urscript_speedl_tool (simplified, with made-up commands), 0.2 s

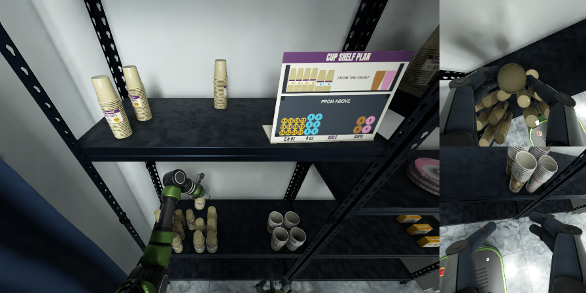R 216 841 191, 32 73 60, 94 -32 -11, 55, tips 0 -37 146, 12 35 146, -12 36 146. L -100 733 543, 11 85 52, 87 17 -46, 41, tips 0 29 145, 12 -29 146, -12 -30 146. Base. Head 0 38. Camera 1597, 0 62 79, 100 0 0

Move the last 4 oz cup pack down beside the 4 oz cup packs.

right: speedl(in_tool([0.000, 0.000, 0.000, 0.00, 0.00, 0.00]), a=5)
right: rq_move(142)
right: set_thumb([0.000, 0.000, 0.000])
right: set_index([0.000, 0.000, 0.000])
right: set_middle([0.000, 0.000, 0.000])
left: speedl(in_tool([-0.072, -0.038, 0.186, -0.54, 0.01, 0.41]), a=5)
left: rq_move(203)
left: set_thumb([0.000, 0.000, 0.000])
left: set_index([0.000, 0.000, 0.000])
left: set_middle([0.000, 0.000, 0.000])
set_base([0.000, 0.000, 0.00])
set_head([0.00, 0.00])
